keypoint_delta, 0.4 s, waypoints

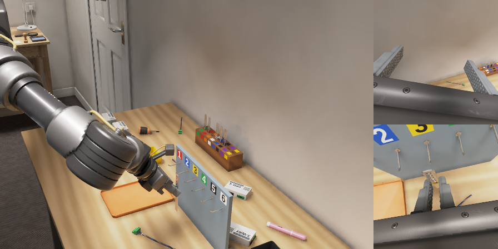R -22 702 953, 57 76 30, 47 -1 -88, 13. L -323 243 1617, 91 23 34, 22 42 -88, 110. Camera 857, 1 45 89, 100 -2 0

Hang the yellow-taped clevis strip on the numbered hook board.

R511524507508497489496497512 L500500500
